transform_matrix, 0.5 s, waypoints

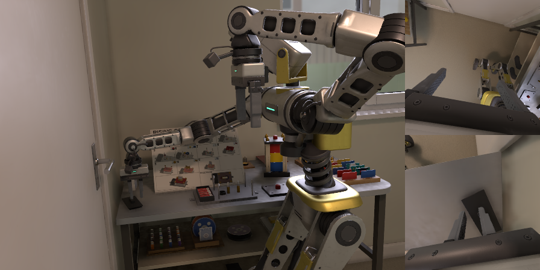R 584 -294 807, 0 0 -100, 100 8 0, 28. L 268 301 1179, 0 0 -100, 0 -100 0, 110. Base. Camera 467 1043 1293, -12 -97 -19, -99 13 -6
right matrix: -0.078 0.997 -0.001 0.584 0.997 0.078 -0.004 -0.294 -0.004 -0.001 -1.000 0.807; gripper: 0.028
left matrix: 1.000 0.000 0.002 0.268 0.000 -1.000 0.001 0.301 0.002 -0.001 -1.000 1.179; gripper: 0.110
base: 0.000 0.000 0.000

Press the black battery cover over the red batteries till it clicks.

right matrix: -0.078 0.997 -0.003 0.584 0.997 0.078 -0.004 -0.294 -0.004 -0.003 -1.000 0.806
left matrix: 1.000 0.000 0.000 0.269 0.000 -1.000 0.000 0.301 0.000 0.000 -1.000 1.179
base: 0.018 0.000 0.000
